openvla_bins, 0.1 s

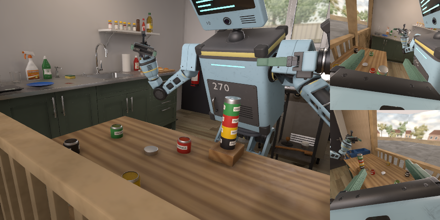R -109 -309 1114, 13 35 -93, -95 -23 -22, 110. L 300 -142 622, -78 -12 62, 63 -20 75, 110. Base. Camera 1236, 2 -96 -28

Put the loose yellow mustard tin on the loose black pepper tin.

128 128 128 128 128 128 255 128 128 128 128 128 128 255 139 132 127
